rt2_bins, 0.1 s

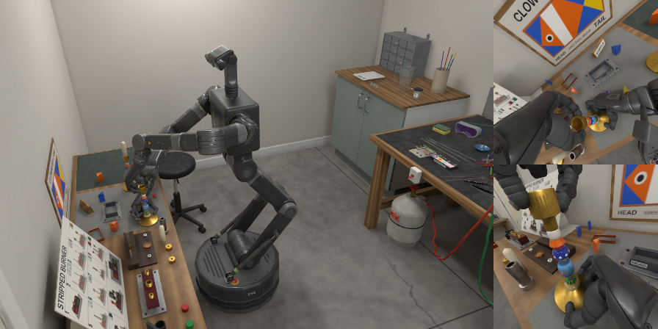R 486 240 866, -24 68 -69, 94 34 1, 36, tips 15 11 113, 15 82 113, 6 43 74, -10 40 66, -22 39 60. L 488 244 1032, -31 1 -95, -95 -1 31, 24, tips 16 -26 124, 24 -66 126, 6 -65 125, -10 -42 56, -22 -42 51. Base. Camera 522 1670 1943, -29 -81 -51, -94 34 -1

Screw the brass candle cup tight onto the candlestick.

0 128 128 128 128 128 128 162 128 128 128 128 128 128 128 128 128 128 128 128 128 128 128 128 128 128 128 128 86 231 128 128 128 128 128 128 128 128 128 128 128 128 128 128 128 128 128 128
